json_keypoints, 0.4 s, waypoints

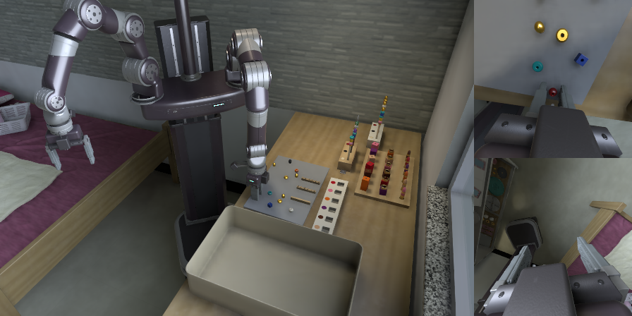R 309 -447 300, 0 0 -100, 0 -100 0, 94. L 342 159 20, 0 0 -100, 77 -64 0, 27. Base. Camera 1321 -139 951, -79 18 -59, 26 97 -4
{"right": {"points": [309.1, -447.2, 420.2, 308.9, -390.0, 300.3, 308.9, -504.0, 300.1]}, "left": {"points": [342.8, 158.9, 140.3, 360.4, 144.2, 20.2, 324.4, 174.1, 20.4]}, "base": [0.0, 0.0, 0.000]}

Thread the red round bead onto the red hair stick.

{"right": {"points": [308.9, -447.2, 420.2, 308.8, -390.1, 300.2, 308.8, -504.1, 300.2]}, "left": {"points": [343.6, 158.4, 140.6, 350.9, 152.2, 20.6, 335.5, 164.9, 20.7]}}
